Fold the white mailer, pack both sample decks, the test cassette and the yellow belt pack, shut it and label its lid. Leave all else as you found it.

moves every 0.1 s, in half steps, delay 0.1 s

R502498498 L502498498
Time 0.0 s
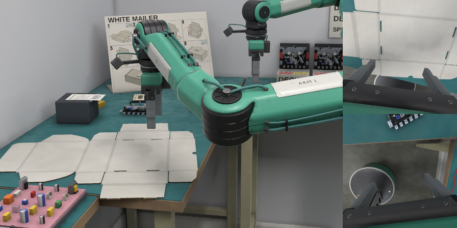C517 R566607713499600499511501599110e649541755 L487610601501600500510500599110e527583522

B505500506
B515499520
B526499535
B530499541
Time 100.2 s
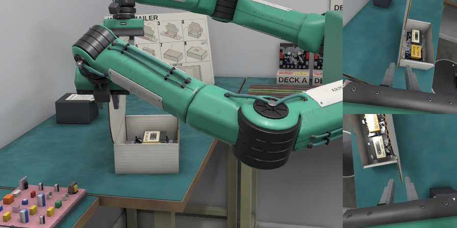C517 R465585655498598480400499502024e542548717 L463591567500571571600502498024e538579479

R503532492e496512500 L503522526500500500500
R502510496
hold
hold
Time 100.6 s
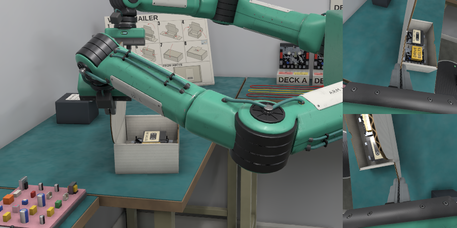C517 R465588654497598479400497502002e542549718 L464594569500571571600502499002e538580480

hold
R502510496500504500500 L503506508500496502500
R513510495500522502500 L513506509500478504500
R523510494500540504500 L525508510499460506500e535498451
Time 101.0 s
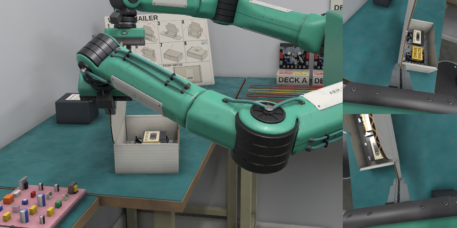C517 R466588654495598479400497508002e543549719 L464594569495570571600502505002e539580478

R527510493498550504500 L531508513500450504500e539492448
R525510490498554502500 L529508515502448502500e532488459
R521510488498554502500 L527508517502448500500
R521510486498554502500 L524508518502448500500
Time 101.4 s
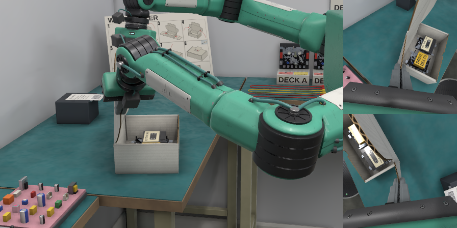C517 R471588653485597482410494544002e548548724 L470594570467569564591505542002e547578467

R519510486496554502500e508488505 L524508520502448500500
R520510484496554502500 L524508522504448500500
R520510484496554502500 L522510524504448502500
R518508482496554502500 L520510524504448502500
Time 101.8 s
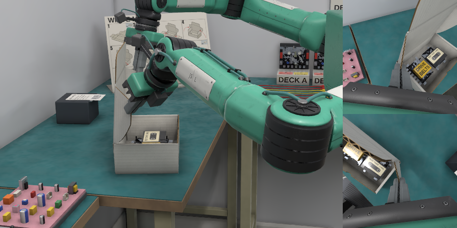C517 R475589650476596486434495575002e550545726 L475594574443566548568505573002e548575466

R516508481496554504500 L518510526504448500500
R514508481496554504500e495482487 L516510526504448502500
R514510479495554506500 L514512525506448505500
R512510479493552507500 L512512525506450505500
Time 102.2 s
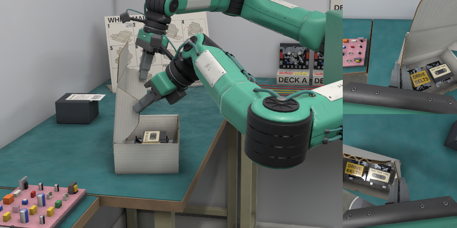C517 R478590646469595493467496594002e550542724 L478595578426562525535504594002e540577476

R512510479493552509500 L512512525507450507500e452510576
R514512479493550511500 L512514525509450511500e456514576
R516514479490548517500 L512516523510452517500e460518580
R520518484490542525500 L514522519510458523500
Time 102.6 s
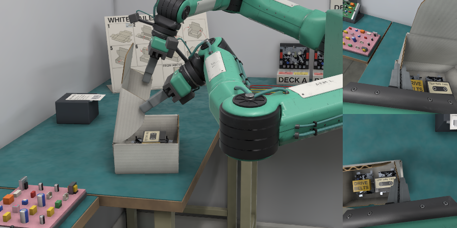C517 R481592642459591501503500600002e549540722 L481597583416554500500499600002e531579492

R527528491495524536500 L521530510507476535500
R534534497500506544500e512516521 L526536501502496542500
R538540500501496548500e514524525 L529542495499504548500
R534540499501494546516 L525540492497506548500
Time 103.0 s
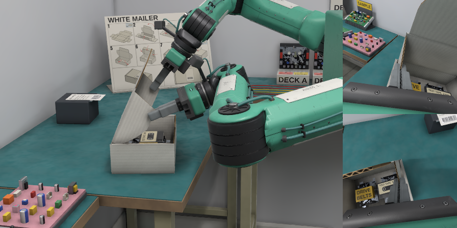C517 R486598641433574504511505599002e551543726 L486604584404526494492495600002e530587496

R524524500501496530500 L517526496499504530500
R512508499
L506500499
R506496499
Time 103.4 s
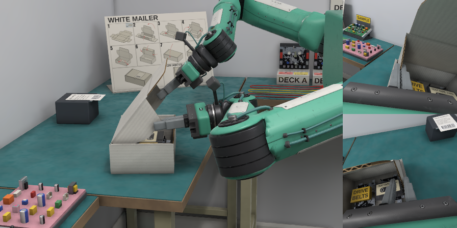C517 R489602641423564503509506599018e551546728 L487607584401512496495494600002e531590495

R528476499
R548458507500500500510
R546456545e556486548
R532462584502498498516e589500573
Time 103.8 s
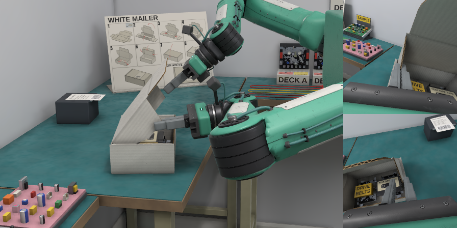C517 R496596645423564503508506599028e557544732 L487607584401512496495494600002e531590495

R519458594509492493500
R509450577519484488504
R496442542534468479500
R487440513545454472505
